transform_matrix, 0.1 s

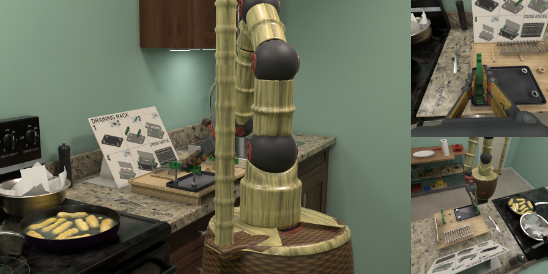R 571 -70 123, 73 32 -60, 41 -91 1, 13. Base. Camera -945 851 579, 82 -54 -20, -55 -83 0
matrix: 0.547 0.413 0.728 0.571 0.256 -0.911 0.324 -0.070 0.797 0.010 -0.604 0.123; gripper: 0.013
base: 0.000 0.000 0.000

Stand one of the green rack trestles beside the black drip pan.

matrix: 0.547 0.413 0.728 0.572 0.255 -0.911 0.324 -0.072 0.797 0.009 -0.603 0.118; gripper: 0.000
